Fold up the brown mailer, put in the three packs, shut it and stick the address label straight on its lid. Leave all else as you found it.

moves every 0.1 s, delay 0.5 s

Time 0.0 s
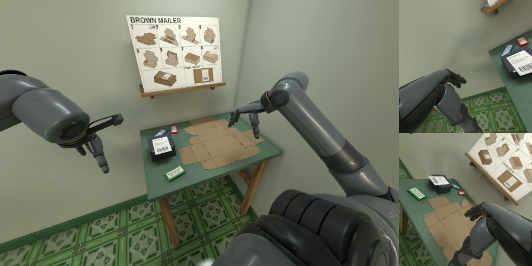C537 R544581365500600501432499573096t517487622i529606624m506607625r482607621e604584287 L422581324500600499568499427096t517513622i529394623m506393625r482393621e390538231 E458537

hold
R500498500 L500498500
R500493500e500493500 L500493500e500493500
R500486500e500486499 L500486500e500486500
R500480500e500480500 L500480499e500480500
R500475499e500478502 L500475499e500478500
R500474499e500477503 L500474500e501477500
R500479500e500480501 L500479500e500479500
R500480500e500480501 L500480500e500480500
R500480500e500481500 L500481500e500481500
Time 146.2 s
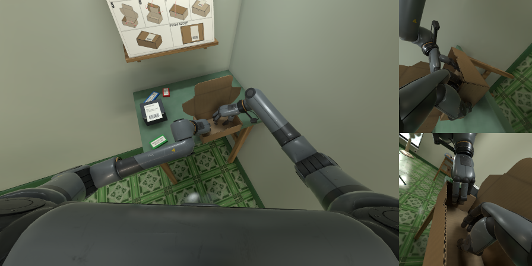C558 R529654364477597502403477508026t517526624i525568625m506568624r487540567e586601280 L499654346481590539409499458020t517465622i526427624m506429623r487458560e411606272 E502558

Lt502479492
L503500505501501500500m500506498
Lt503477491i499510498r500500499
L504500504t503476490i499511498m500507498
Lt503475490
Lt503474489i499512497
Lt503473488m500508497
L503500504i499512497r500500499
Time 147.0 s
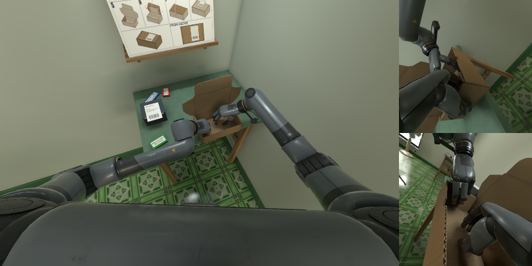C558 R529654364478597503403477508026t517526624i525568625m506568624r487540567e586601280 L499654346481590540409500459018t517465623i526429624m506431623r487458560e411606272 E502558

L502500504500501499500t504472487i499513497
L501499503500501498500t504471487m500509497
L501499503501501497500t504470486i499513496
L501499503501501497500
L501498503502502497500t504471485i499514496m500510496r500499499
Rt498491501 L502497503502502497500t504470484i499515496m500512495
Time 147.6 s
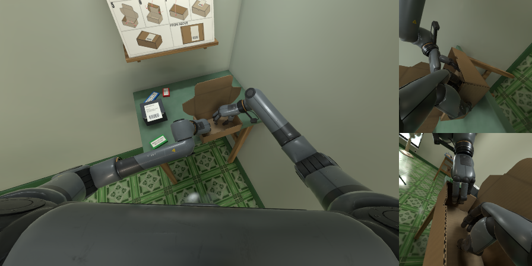C558 R529654364478597503403477508026t517526624i525568625m506568624r487540567e586601280 L499654346482590540409500459017t517464622i526429624m506431623r487458559e411606272 E502558

L503496503503502496500t504470484m500512495
L503495502504503496500t504470484i499512496m500512495
L503495502504503495500t504469483i499509497r500500499
L503495503503503495500t504468482i499511497m500511496
L504494503503503495500t505467481m500513495
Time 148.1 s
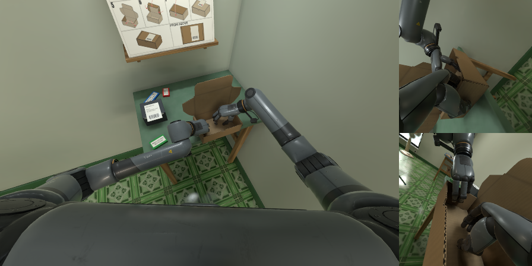C558 R529654364478597502403477508026t517526624i525568625m506568624r487540567e586601280 L498654346486590542408504461009t518459621i525434623m506434622r487458558e409605269 E502558

L504493503503503495500t505467481i499513496m500514494
Rt498492502 L504493503503502495500
L504494503503502495500
L504493503503503495500
L504493503502502496500
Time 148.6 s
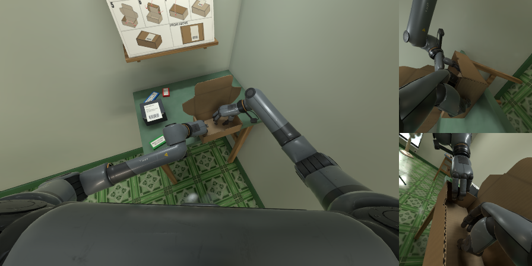C558 R529654364478597502403477508026t517526623i525568625m506568624r487540567e586601280 L498653345494588547407512465004t517457621i525437623m506436622r486457557e406605266 E502558

hold
L505494503501501498500
R500517498 Li499514495m500516492
R500516498
Rt497491501 L505495503
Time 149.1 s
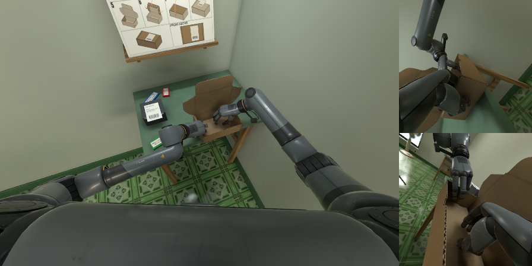C558 R529654364478597502403478509025t517526624i525568625m506568624r487540567e586601280 L497652345501586550407519469003t517456621i525437624m506436623r486457557e404604264 E502558

hold
Rt498491501
hold
Rt498491501 L505496503499500499500t504469482
L506497504494498502500
L506498504491497504500
L506498504489497504500
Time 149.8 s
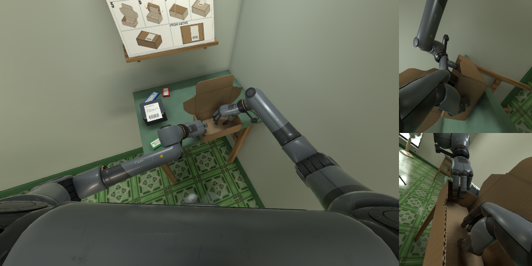C558 R529654364478597502403477509025t517526623i525568625m506568624r487540567e586601280 L498652345502586550407520470003t517456621i525437624m506436623r486457557e403604264 E502558

L507500504489497503500
R501515499t499492502 L506500504491497503500
R500516499 L505501503492497502500t505466480i499512496m500514493
L505503503493498501500
L505504503495499501500
L504506503495500501500
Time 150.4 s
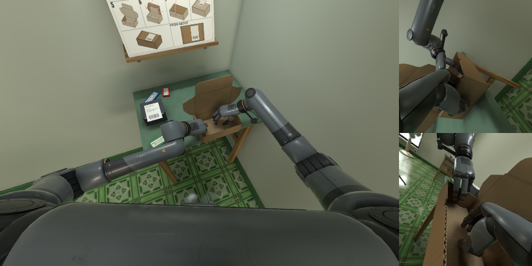C558 R529654363477597502403477508026t516525623i525568625m506568624r487540567e586601280 L498653345495592538407510463003t517457622i525438624m506437622r486457556e405602272 E502558

Rt500493501 L504507503
hold
hold
hold
R501515499t501493502 L504507503496499499500t506469483i500509496m500511495r500500501
